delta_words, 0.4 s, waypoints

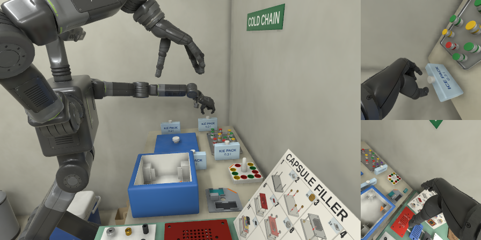R -11 99 635, 0 100 0, 97 0 24, 96, tips 15 -12 123, 21 106 124, 4 106 125, -13 107 122, -28 104 102. L 151 499 1385, -1 86 50, -100 0 -2, 25, tips 15 -19 125, 16 -75 126, 6 -44 74, -10 -40 67, -21 -39 59. Base. Camera 628, -2 36 93, 100 6 0

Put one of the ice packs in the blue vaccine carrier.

R right 0t500500500 L right 1 down 6 near 2 close 4t500497499i500506499m500500500r500500500l500500500 B500500500
